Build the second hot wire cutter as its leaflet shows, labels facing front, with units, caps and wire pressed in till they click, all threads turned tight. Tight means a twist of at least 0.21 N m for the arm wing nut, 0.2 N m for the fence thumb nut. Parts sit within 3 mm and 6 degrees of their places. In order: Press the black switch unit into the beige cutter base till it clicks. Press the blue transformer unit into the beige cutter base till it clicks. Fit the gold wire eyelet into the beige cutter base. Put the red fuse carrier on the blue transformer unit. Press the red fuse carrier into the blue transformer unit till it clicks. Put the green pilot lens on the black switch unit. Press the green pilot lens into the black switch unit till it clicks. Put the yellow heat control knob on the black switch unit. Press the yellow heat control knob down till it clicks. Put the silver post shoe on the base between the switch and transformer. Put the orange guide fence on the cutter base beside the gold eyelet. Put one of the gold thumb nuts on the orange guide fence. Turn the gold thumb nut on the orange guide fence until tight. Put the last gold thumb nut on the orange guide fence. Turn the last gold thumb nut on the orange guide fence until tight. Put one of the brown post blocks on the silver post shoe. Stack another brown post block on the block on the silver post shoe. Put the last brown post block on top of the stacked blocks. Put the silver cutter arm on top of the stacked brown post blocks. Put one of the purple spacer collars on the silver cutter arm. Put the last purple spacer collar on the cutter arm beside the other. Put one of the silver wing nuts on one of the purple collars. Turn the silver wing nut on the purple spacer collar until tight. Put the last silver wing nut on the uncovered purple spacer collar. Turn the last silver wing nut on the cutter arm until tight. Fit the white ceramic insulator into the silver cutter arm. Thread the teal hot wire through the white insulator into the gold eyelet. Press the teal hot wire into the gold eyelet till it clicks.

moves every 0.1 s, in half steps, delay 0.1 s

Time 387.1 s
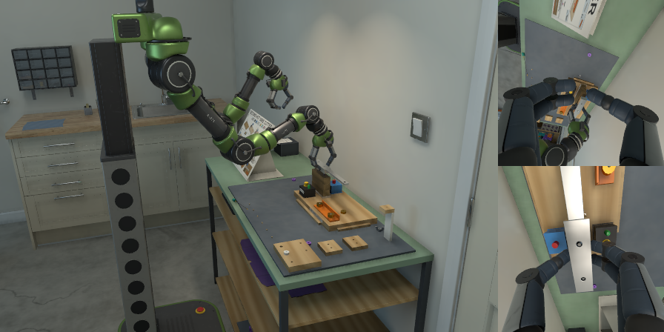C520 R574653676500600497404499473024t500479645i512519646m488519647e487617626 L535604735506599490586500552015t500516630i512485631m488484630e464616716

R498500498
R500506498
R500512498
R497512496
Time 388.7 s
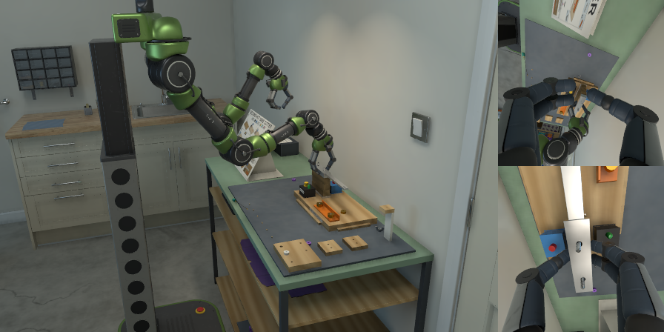C520 R574658676500600497404499472024t500479645i512519646m488519647e486617626 L535604735506599490586500552015t500516630i512485631m488484630e464616716

hold
R498498498 L501518496501492506500t500504500i500496500m500496500
Rt500520492i500481492m500481493 L505544493502482512500t500506500i500494500m500494500
Rt500507498i500493498m500493498 L516576488503476518500
R498496498t500499500i500501500m500501500 L528600484507474517500
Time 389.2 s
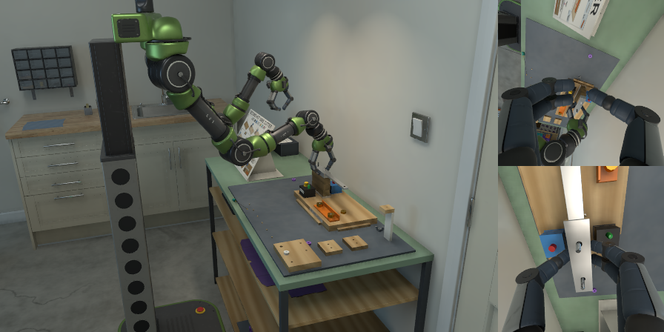C520 R574658676499600497404499472024t500478645i512519646m488519647e486617626 L535607735504599490583503555020t500519630i512482631m488482630e464617715

R498484498t500498500i500502500m500502500 L536614483510476513500
R500468498t500498500i500504500m500503500 L538620480511480507500
R498440498t500497500i500504500m500504500 L537618479512484502500
R495420495t500495500i500505500m500506500 L533620475512486500500
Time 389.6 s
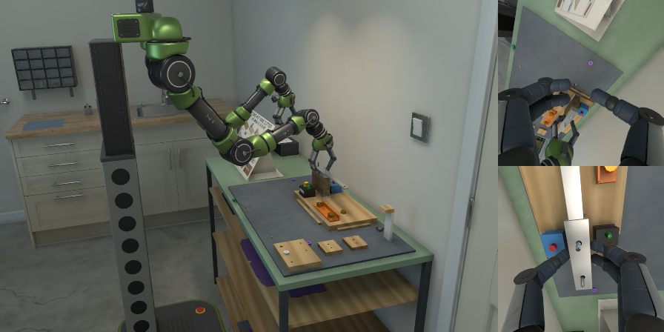C520 R574656676499600497404499472029t500475645i512522647m488522647e486617626 L541626733496600494574507567026t500522630i512479631m488478630e461619710

R482422476500504500500t500497500i500504500 L529620476512482498500
R469446452500508500500m500503500 L523622479512476496500
R451492426502512500500 L517624490509470495500
R443528411502514502500 L512624502507466495500
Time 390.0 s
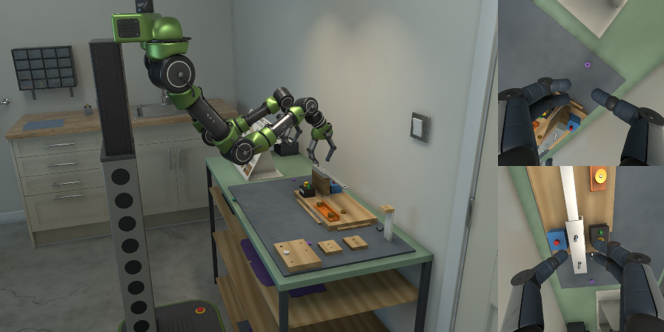C520 R572644673500600497403499474038t500472645i512526647m488527647e486617625 L547647729496600500566503575027t500522630i512479631m488478630e457622706

R437554402502516502500 L508626511503470493500
R435562400500516502500 L506620515499476494500
R435564400500516502500 L502604514495486495500
R436564402500516502500 L499580508495492495500
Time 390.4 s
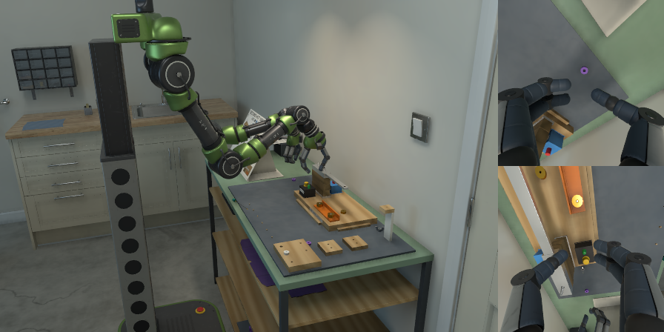C520 R562651657500600499401499483038t500472645i512527647m488527647e474627615 L549669730498600502551499586027t500522630i512479631m488478630e455624705

R437564400500516500500 L499546504
R438562404502514500500
R446552417502512500500 L498504500
R459540437500510500500
